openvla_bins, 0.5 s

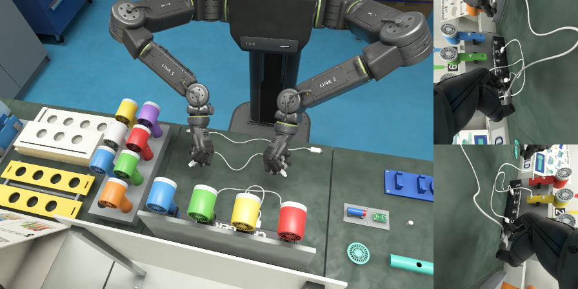R -63 55 959, -44 77 47, 61 63 -47, 6, tips 16 26 91, 15 50 92, 6 38 53, -8 37 47, -18 35 42. L 185 81 905, 39 87 30, 87 -46 19, 2, tips 16 -28 91, 15 -48 92, 5 -38 52, -9 -36 47, -18 -35 43. Base. Camera 1701, -10 -54 -83

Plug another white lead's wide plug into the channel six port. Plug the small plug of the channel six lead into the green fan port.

137 154 106 122 92 71 0 128 128 128 128 128 128 128 128 128 128 128 128 128 128 128 87 133 111 134 160 177 0 128 128 128 128 128 128 128 128 128 128 128 128 128 128 128 128 128 128
